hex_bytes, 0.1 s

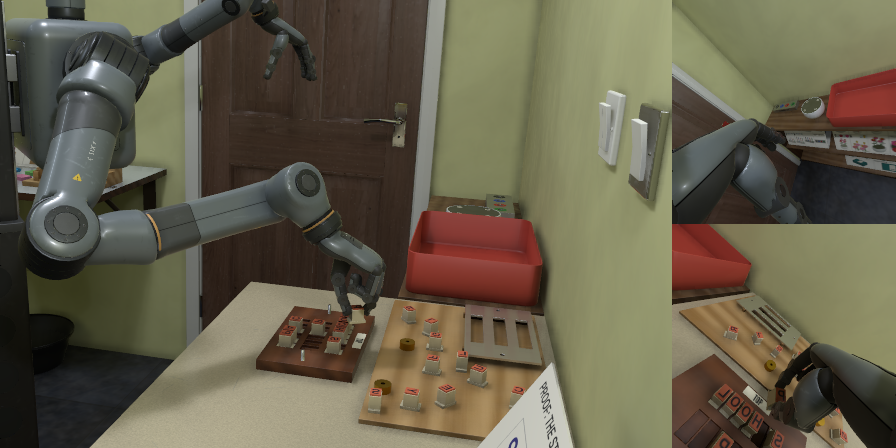R 56 423 1052, 0 100 0, 99 0 -10, 5, tips 16 30 123, 25 60 125, 6 45 64, -14 42 56. L -105 92 1685, 0 100 0, -84 0 -55, 96, tips 17 13 122, 29 -106 123, 6 -107 125, -18 -107 121. Camera 506, 1 26 97, 100 -5 0

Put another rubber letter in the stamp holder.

7EC7108157F7808968FFF800800800800800800800800800800800800800800800800800800000800800800800800800800800800800800800
